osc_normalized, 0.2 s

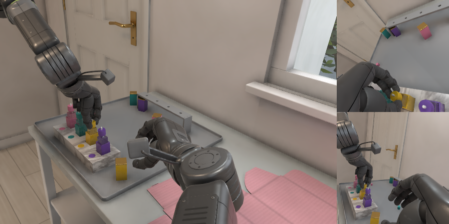R 431 -185 158, -9 71 -70, 66 57 50, 36, tips 15 21 124, 21 72 125, 4 72 125, -12 73 122, -28 75 109. L 460 74 98, 0 0 -100, -77 -63 0, 10, tips 16 -35 123, 23 -62 125, 5 -59 124, -10 -40 62, -21 -39 56. Base. Camera 149 -551 472, 62 65 -44, 74 -68 5

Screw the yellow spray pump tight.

[0.000, 0.000, 0.000, 0.000, 0.000, 0.000, 0.24, 0.000, 0.000, 0.000, 0.000, 0.000, 0.000, 0.000, 0.000, 0.000, 0.000, 0.000, 0.000, 0.000, 0.000, 0.000, 0.000, 0.000, 0.000, 0.004, -0.001, -0.607, 1.00, -0.004, 0.011, 0.007, 0.000, -0.006, 0.003, 0.000, 0.000, 0.000, 0.001, 0.001, -0.011, -0.003, 0.001, -0.008, 0.000, 0.000, 0.000]
